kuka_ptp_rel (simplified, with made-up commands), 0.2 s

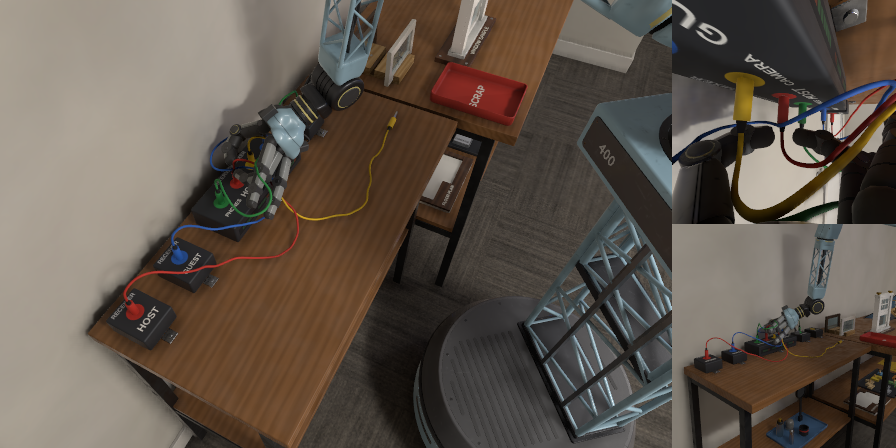R joints 45 67 -4 101 -69 -61 -77, 708 -386 100, 85 25 -46, -29 96 -2, 21, tips 0 -24 158, 30 125 157, 0 21 160, -30 124 158. Torso joints 688. Base. Camera 641 334 856, -12 -58 -81, -98 20 0

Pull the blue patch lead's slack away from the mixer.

PTP_REL {A1 -0.02, A2 0.28, A3 0.02, A4 -0.23, A5 0.07, A6 0.01, A7 -0.05}
GRIP(19.9)
SET_thumb({thumb_x 0.0, thumb_y 1.1, thumb_z -0.2})
